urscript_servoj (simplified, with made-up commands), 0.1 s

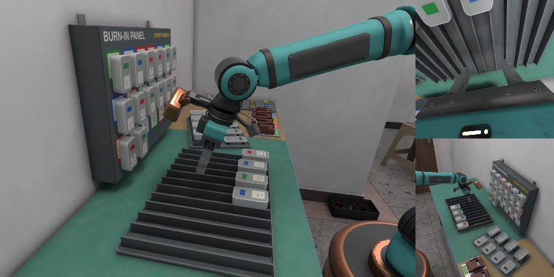R joints 10 8 99 -5 57 17, 777 -138 125, 25 -11 -96, 42 91 0, 69. Camera 927 427 437, -24 -89 -39, -97 25 4
servoj([0.1701, 0.1439, 1.7261, -0.0796, 1.0002, 0.2946])
rq_move(96)

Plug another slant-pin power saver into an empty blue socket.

servoj([0.1635, 0.1593, 1.7038, -0.0136, 1.2200, 0.2813])
